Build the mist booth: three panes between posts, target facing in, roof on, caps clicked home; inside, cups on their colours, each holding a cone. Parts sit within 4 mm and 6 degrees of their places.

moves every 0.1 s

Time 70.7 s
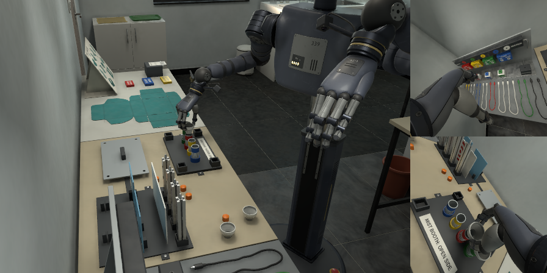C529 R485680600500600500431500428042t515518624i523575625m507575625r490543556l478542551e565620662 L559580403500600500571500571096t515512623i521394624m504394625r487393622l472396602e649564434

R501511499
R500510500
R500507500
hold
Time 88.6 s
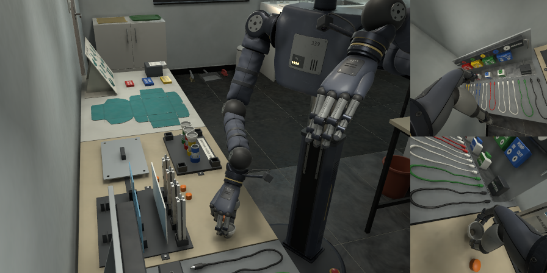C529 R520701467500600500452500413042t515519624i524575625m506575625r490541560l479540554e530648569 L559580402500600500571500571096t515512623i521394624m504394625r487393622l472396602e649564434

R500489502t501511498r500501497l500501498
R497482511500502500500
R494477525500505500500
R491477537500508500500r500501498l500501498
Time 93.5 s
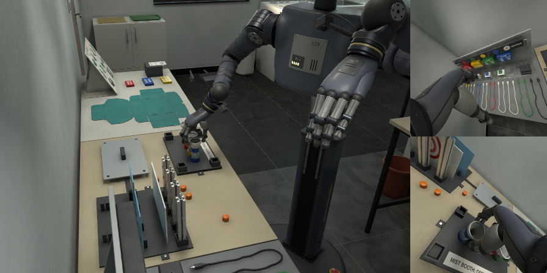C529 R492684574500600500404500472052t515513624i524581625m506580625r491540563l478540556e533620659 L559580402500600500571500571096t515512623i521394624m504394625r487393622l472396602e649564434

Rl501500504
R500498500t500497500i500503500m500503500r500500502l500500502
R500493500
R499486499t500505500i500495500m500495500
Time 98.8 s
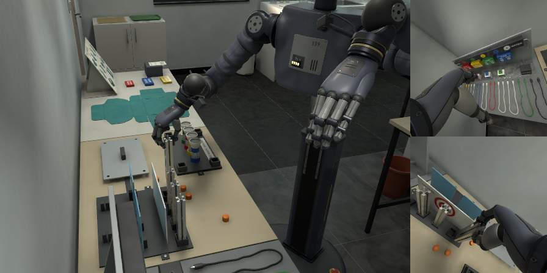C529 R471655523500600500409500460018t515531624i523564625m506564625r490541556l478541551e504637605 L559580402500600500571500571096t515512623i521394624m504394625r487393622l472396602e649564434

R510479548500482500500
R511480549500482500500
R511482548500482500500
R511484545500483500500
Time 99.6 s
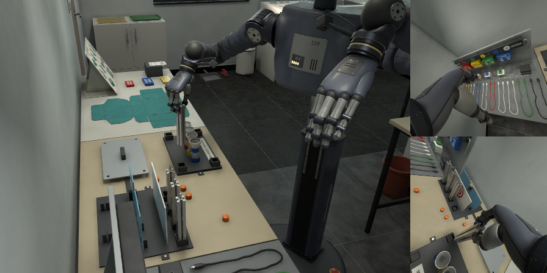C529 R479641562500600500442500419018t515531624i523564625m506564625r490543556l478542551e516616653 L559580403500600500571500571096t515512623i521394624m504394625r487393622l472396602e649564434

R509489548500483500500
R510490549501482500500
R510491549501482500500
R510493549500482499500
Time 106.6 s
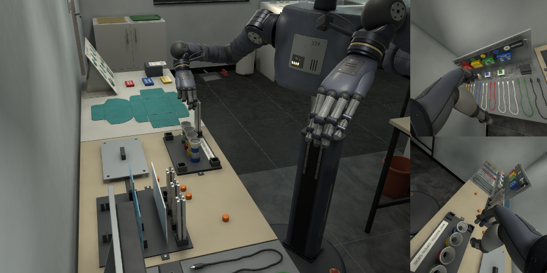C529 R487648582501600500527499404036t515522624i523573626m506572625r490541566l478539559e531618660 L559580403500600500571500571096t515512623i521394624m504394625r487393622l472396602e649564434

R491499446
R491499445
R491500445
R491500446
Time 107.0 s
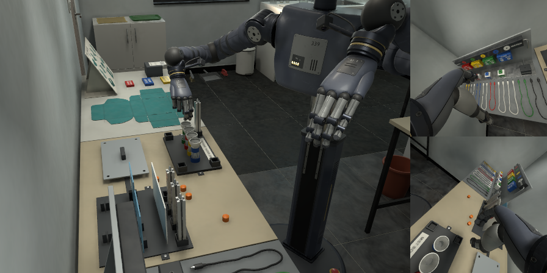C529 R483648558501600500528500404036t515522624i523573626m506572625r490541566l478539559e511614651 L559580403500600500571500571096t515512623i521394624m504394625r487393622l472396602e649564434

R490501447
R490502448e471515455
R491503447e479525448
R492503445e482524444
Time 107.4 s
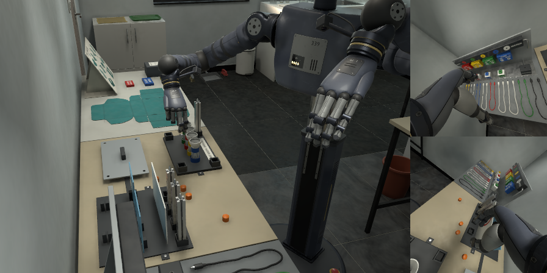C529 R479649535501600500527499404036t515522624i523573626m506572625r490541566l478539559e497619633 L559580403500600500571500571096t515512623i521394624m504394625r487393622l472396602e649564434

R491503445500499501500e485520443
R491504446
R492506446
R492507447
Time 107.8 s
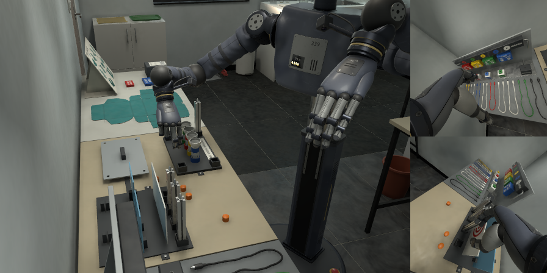C529 R476651511501600500528500404036t515522624i523573626m506572625r490541566l478539559e492625607 L559580402500600500571500571096t515512623i521394624m504394625r487393622l472396602e649564434

R492510450
R493514455
R495518469
R497519484
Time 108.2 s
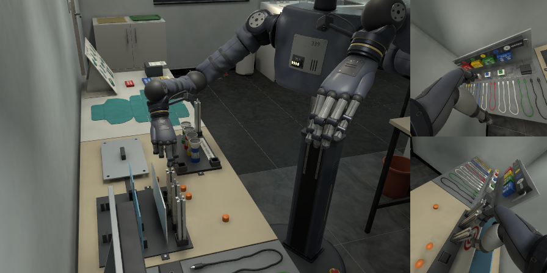C529 R474658494501600500528500404036t515522624i523573626m506572625r490541566l478539559e492627589 L559580402500600500571500571096t515512623i521394624m504394625r487393622l472396602e649564434

R499513495
R500506500
hold
hold
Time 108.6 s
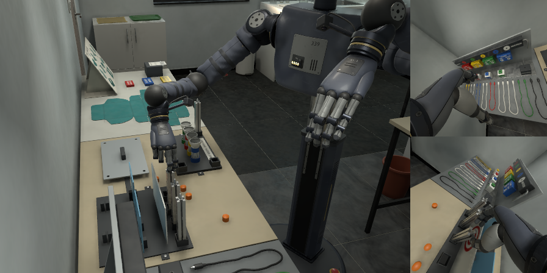C529 R473660494500600500528500404036t515522624i523573626m506572625r490541566l478539559e493628587 L559580403500600500571500571096t515512623i521394624m504394625r487393622l472396602e649564434

hold
R500505500
R501511501
R501517501500499500500
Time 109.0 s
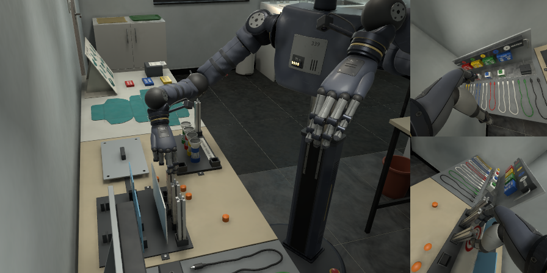C529 R474663494500600500528500404036t515522624i523573626m506572625r490541566l478539559e493628588 L559580402500600500571500571096t515512623i521394624m504394625r487393622l472396602e649564434

R501519501
R501517501
R500513500
R500507500
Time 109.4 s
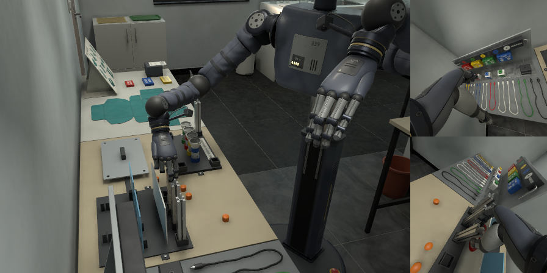C529 R474670494500600500529500404036t515522624i523573626m506572625r490541566l478539559e495630588 L559580402500600500571500571096t515512623i521394624m504394625r487393622l472396602e649564434

hold
R500500500
Rt500509500i500490500m500492500
Rt500512500i500487500m500489500
Rt500511500i500491500m500488500
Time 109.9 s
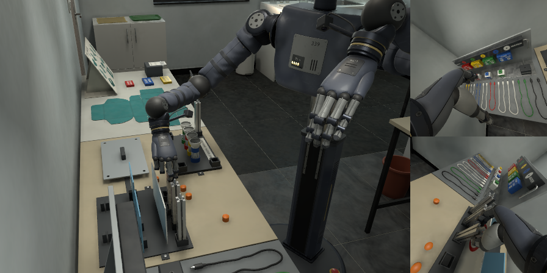C529 R474670494500600500529500404023t515528625i524565626m506566625r490541566l478539559e495630588 L559580402500600500571500571096t515512623i521394624m504394625r487393622l472396602e649564434

Rt500499500m500495500
Rt501506498i499495498m500499499
Rt502518494i499490497m500495497r500500498l501501498
Rt503529489i498486495m499490495r500500497
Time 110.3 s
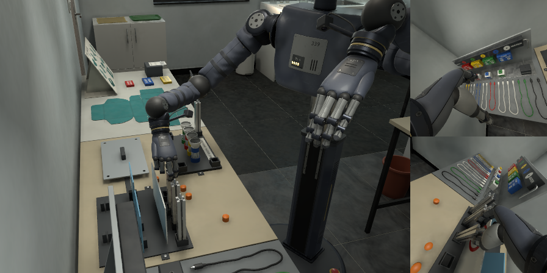C529 R474670494500600500529500404020t515528624i524563626m506563625r490541565l479539559e495631588 L559580402500600500571500571096t515512623i521394624m504394625r487393622l472396602e649564434

Rt504529489i498485495m499488495l501500497
Rt504529489i497484494m499487494r500500497l500500498
Rt504528489r500500497l500500498
Rl500500498
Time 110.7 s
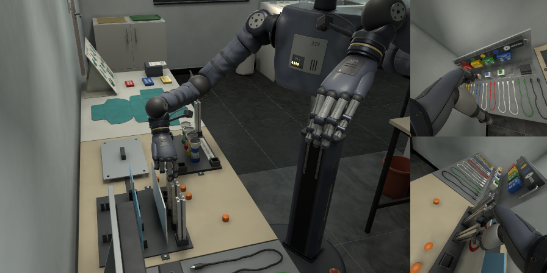C529 R474670494500600500529500404018t514530624i523563626m506563625r490541561l479540556e495631588 L559580402500600500571500571096t515512623i521394624m504394625r487393622l472396602e649564434

Rm500488495r500500497l501501498
hold
Rr500501497l500501498
hold
R500499500
Rr499501498l500501498
hold
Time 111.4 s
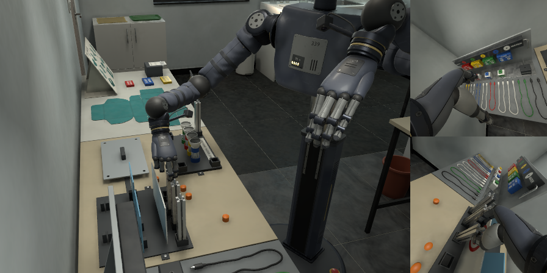C529 R474670494500600500529500404018t514530624i523563626m506563625r490542557l478541552e495630588 L559580402500600500571500571096t515512623i521394624m504394625r487393622l472396602e649564434

hold
R500491500
R500483501
R500477503
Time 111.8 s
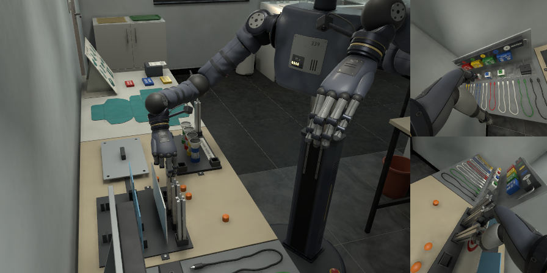C529 R474666494500600500529500404018t514530624i523563626m506563625r490542556l478542551e494630588 L559580402500600500571500571096t515512623i521394624m504394625r487393622l472396602e649564434

R500475507
R498478520
R496485534
R495490545
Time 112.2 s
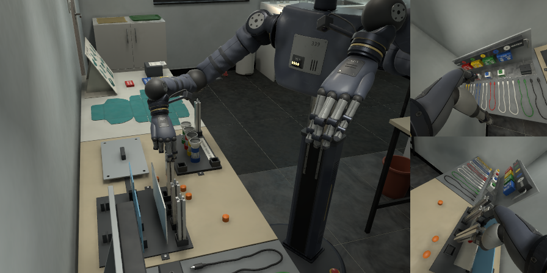C529 R472657505500600500529500404018t514530624i523563626m506563625r490542556l478542551e492627596 L559580402500600500571500571096t515512623i521394624m504394625r487393622l472396602e649564434

R495493551
R495495552
R496496552
R496496551
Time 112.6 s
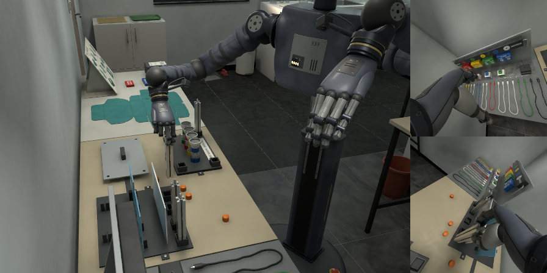C529 R470655528500600499529499404018t514530624i523563626m506563625r490542556l478542551e493624617 L559580403500600500571500571096t515512623i521394624m504394625r487393622l472396602e649564434

R495497551
R495498552
R495498552501501500500
R495498552e516477541
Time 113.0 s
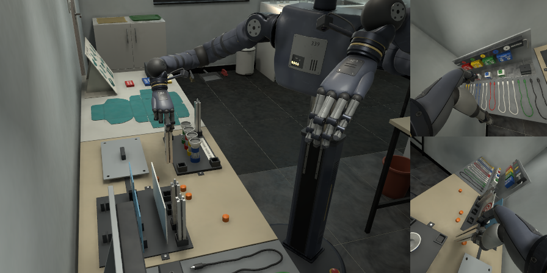C529 R467654550500600500528500404018t514530624i523563626m506563625r490542556l478542551e497614638 L559580403500600500571500571096t515512623i521394624m504394625r487393622l472396602e649564434

R495499552e518480536
R495500552e521484532
R495500551
R495500552
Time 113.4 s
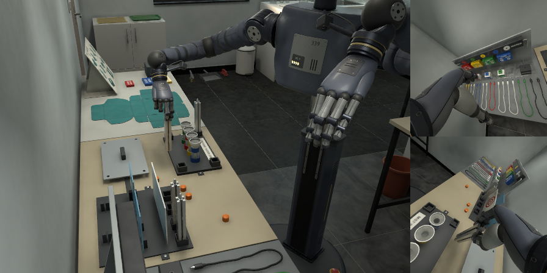C529 R465654573500600500528500404018t514530624i523563626m506563625r490542556l478542551e507608652 L559580402500600500571500571096t515512623i521394624m504394625r487393622l472396602e649564434

R495501553
R495502553
R495503553
R495503552
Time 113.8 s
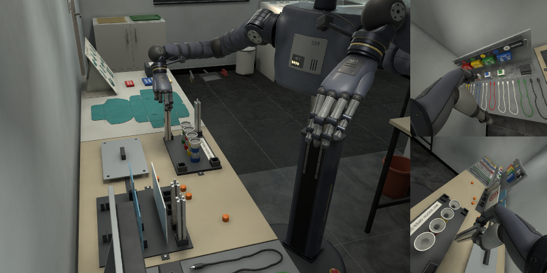C529 R462654596499600499528500404018t514530624i523563626m506563625r490542556l478542551e518610658 L559580403500600500571500571096t515512623i521394624m504394625r487393622l472396602e649564434

R495504552
R496505551
R496507547
R497509536
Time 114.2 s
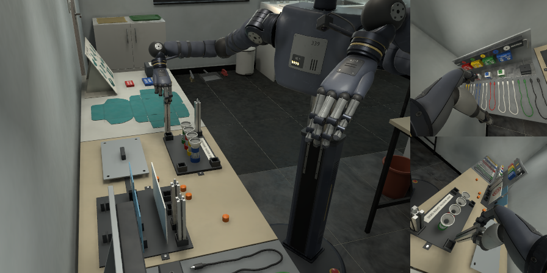C529 R460656617500600499528500404018t514530624i523563626m506563625r490542556l478542551e524611661 L559580403500600500571500571096t515512623i521394624m504394625r487393622l472396602e649564434

R498510523
R500507511
R500504503
hold
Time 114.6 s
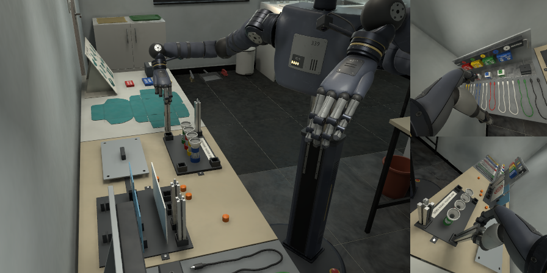C529 R460659621500600500528500404018t514530624i523563626m506563625r490542556l478542551e525611661 L559580402500600500571500571096t515512623i521394624m504394625r487393622l472396602e649564434

hold
hold
R501505500
R502512501499499499500e500500500
R502515501
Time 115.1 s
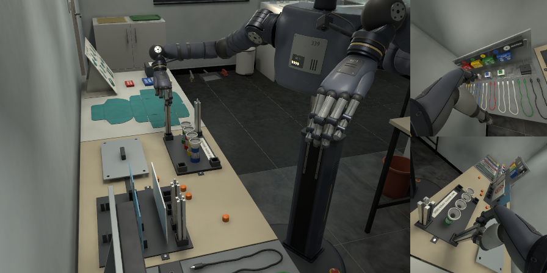C529 R460662621501600500529499404018t514530624i523563626m506563625r490542556l478542551e525611661 L559580403500600500571500571096t515512623i521394624m504394625r487393622l472396602e649564434

R501515500
R501515500
R501516501
R500518501
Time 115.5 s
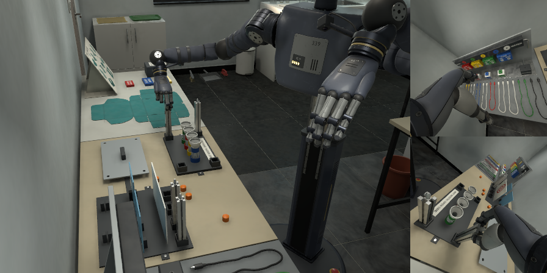C529 R460667621500600499529499404018t514530624i523563626m506563625r490542556l478542551e525613660 L560580402500600500571500571096t515512623i521394624m504394625r487393622l472396602e649564434

R500517501
R500512501t503527490m499487494r500501500
hold
R500505502
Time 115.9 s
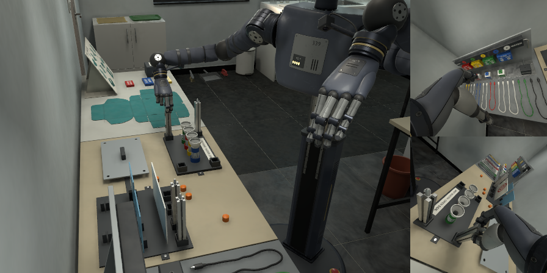C529 R460669621500600499529499404017t514530624i523562625m506563624r490543556l478542551e524613660 L560580402500600500571500571096t515512623i521394624m504394625r487393622l472396602e649564434

R500501502
R499501501
R500500501
hold
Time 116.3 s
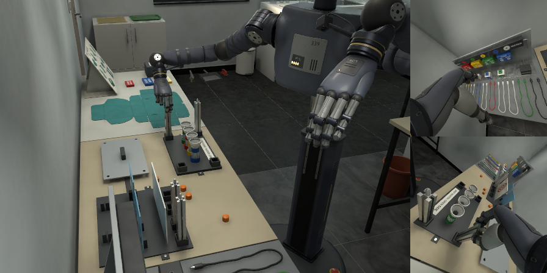C529 R460669621501600499529499404018t514530624i523562625m506563624r490543556l478542551e525613660 L559580403500600500571500571096t515512623i521394624m504394625r487393622l472396602e649564434

hold
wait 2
R500501499
hold
Rt504528489m500489495
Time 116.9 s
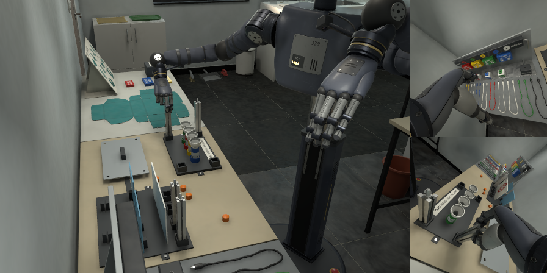C529 R460669621501600499529499404018t514530624i523562625m506563624r490543556l478542551e525613660 L560580403500600500571500571096t515512623i521394624m504394625r487393622l472396602e649564434

Rt503522493i499488497m500491497
Rt501508498i500496499m500497499
Rt500499500i500501500m499501500
Rt500498500i499502500m499502500
Rt500497500i499503500m500503500
Rt500496500i500504500m500504500
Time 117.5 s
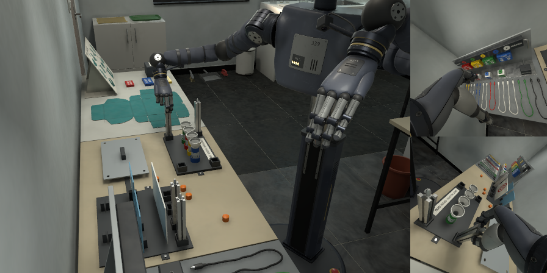C529 R460669621501600499529499404023t514527624i523565626m506565625r490543556l478542551e525613660 L559580402500600500571500571096t515512623i521394624m504394625r487393622l472396602e649564434

Ri500505500m500505500r500500503l500498504
Rt501498500m500503500r500499504l500499503
Rr500498507l501498506
Ri501500499l501499504
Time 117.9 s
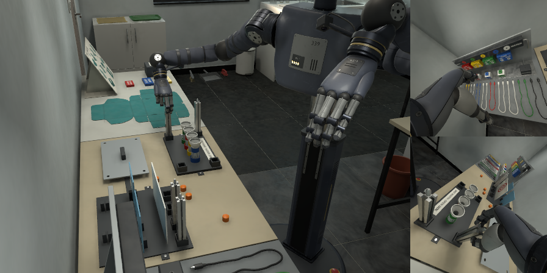C529 R460669621501600499529499404031t515524624i523570626m506569625r490542560l478540555e525614660 L559580402500600500571500571096t515512623i521394624m504394625r487393622l472396602e649564434

Rr500500503l500500503
Rr500500502l500500502
Rr500500502l500500502
hold
hold
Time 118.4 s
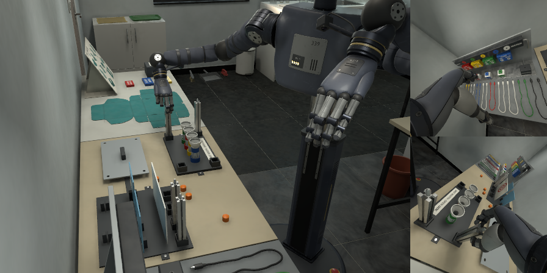C529 R460669621501600499529499404030t515524624i524569625m506569625r490541565l478539559e525614660 L559580403500600500571500571096t515512623i521394624m504394625r487393622l472396602e649564434

R500492500t500497500i500503500m500503500r500499501
R500482500
R501471500t500498500
R501465498
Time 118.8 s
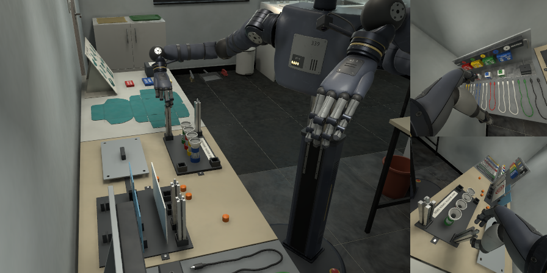C529 R460660621501600499529499404036t515521624i524572625m506572625r490540566l478539559e525612661 L559580403500600500571500571096t515512623i521394624m504394625r487393622l472396602e649564434

R502470488e497491504
R503478476
R504485462
R505489452
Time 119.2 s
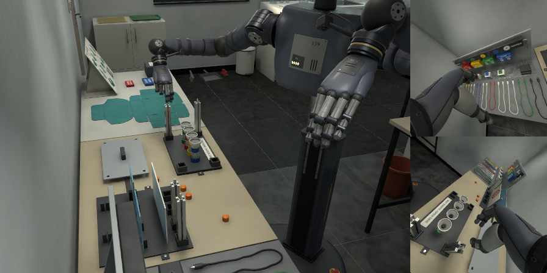C529 R462651608501600500529499404036t515521624i524572625m506572625r490540566l478539559e523609662 L559580403500600500571500571096t515512623i521394624m504394625r487393622l472396602e649564434

R506493448
R506494447e481494493
R506495447e479491493
R506496447
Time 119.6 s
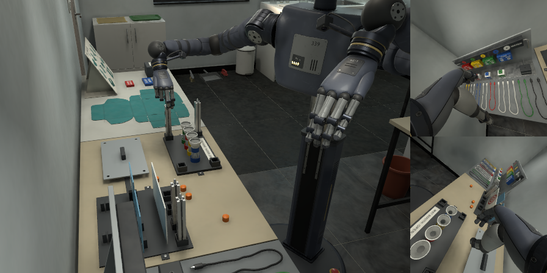C529 R465648585501600500529500404036t515521624i524572625m506572625r490540566l478539559e515607658 L559580403500600500571500571096t515512623i521394624m504394625r487393622l472396602e649564434

R506497447
R506498447
R505499451
R505499455
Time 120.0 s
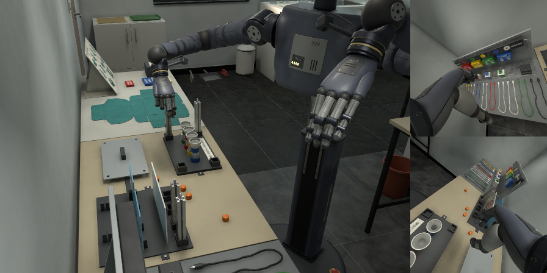C529 R468648563501600500529500404036t515521624i524572625m506572625r490540566l478539559e502600652 L559580402500600500571500571096t515512623i521394624m504394625r487393622l472396602e649564434

R505500457e479506476
R504500456e484526468
R505500453
R505501449
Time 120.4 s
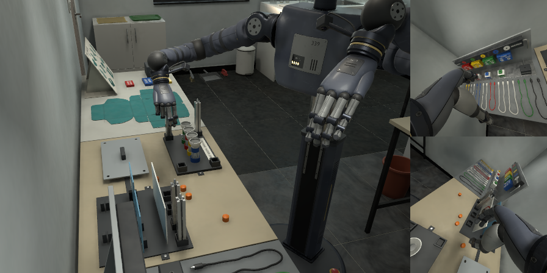C529 R470648544501600500529500404036t515521624i524572625m506572625r490540566l478539559e494607639 L559580403500600500571500571096t515512623i521394624m504394625r487393622l472396602e649564434

R506501447
R506501446
R506502447
R506502448
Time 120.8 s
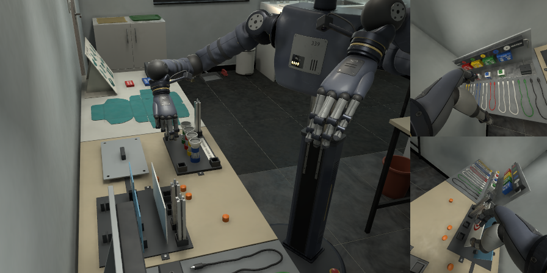C529 R473649520501600500529500404036t515521624i524572625m506572625r490540566l478539559e489618617 L559580402500600500571500571096t515512623i521394624m504394625r487393622l472396602e649564434

R507503448500500501500
R506504447
R506505447
R506506448
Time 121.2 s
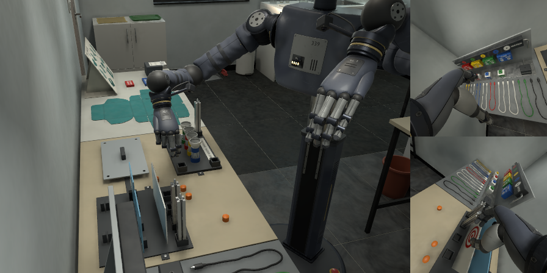C529 R476651496501600500529500404036t515521624i524572625m506572625r490540566l478539559e488622594 L559580402500600500571500571096t515512623i521394624m504394625r487393622l472396602e649564434

R506509450
R506512453499501501500
R505514460
R503517474
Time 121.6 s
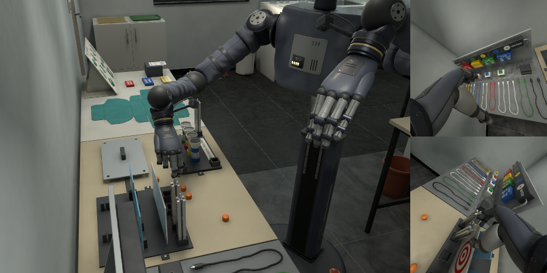C529 R479656477500600500529500404036t515521624i524572625m506572625r490540566l478539559e491622575 L559580402500600500571500571096t515512623i521394624m504394625r487393622l472396602e649564434

R501517488
R500511497
hold
hold
